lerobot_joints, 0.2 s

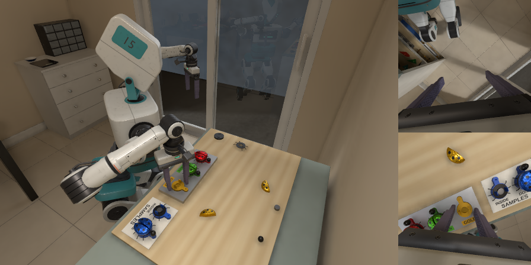R joints 75 142 -39 139 -50 107 97, 109 -417 41, 0 0 -100, -100 -2 0, 57. L joints 126 40 -99 93 -62 103 -126, 440 200 89, 0 0 -100, 0 100 0, 128. Torso joints 103. Base. Camera -49 -956 672, 34 74 -58, 91 -42 -1
{"right_j1.pos": 75.5, "right_j2.pos": 141.6, "right_j3.pos": -38.7, "right_j4.pos": 138.6, "right_j5.pos": -49.5, "right_j6.pos": 106.7, "right_j7.pos": 97.1, "right_grip.pos": 45, "left_j1.pos": 126.2, "left_j2.pos": 39.9, "left_j3.pos": -99.4, "left_j4.pos": 92.8, "left_j5.pos": -61.6, "left_j6.pos": 102.7, "left_j7.pos": -126.2, "left_grip.pos": 100, "t1.pos": 102.5, "forward.pos": 0.0, "left.pos": 0.0, "turn_left.pos": 0.0}

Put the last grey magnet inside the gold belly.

{"right_j1.pos": 71.4, "right_j2.pos": 139.2, "right_j3.pos": -33.0, "right_j4.pos": 133.2, "right_j5.pos": -47.3, "right_j6.pos": 109.3, "right_j7.pos": 96.0, "right_grip.pos": 45, "left_j1.pos": 126.2, "left_j2.pos": 39.8, "left_j3.pos": -99.4, "left_j4.pos": 92.7, "left_j5.pos": -61.6, "left_j6.pos": 102.7, "left_j7.pos": -126.2, "left_grip.pos": 100, "t1.pos": 102.6, "forward.pos": 0.0, "left.pos": 0.0, "turn_left.pos": 0.0}
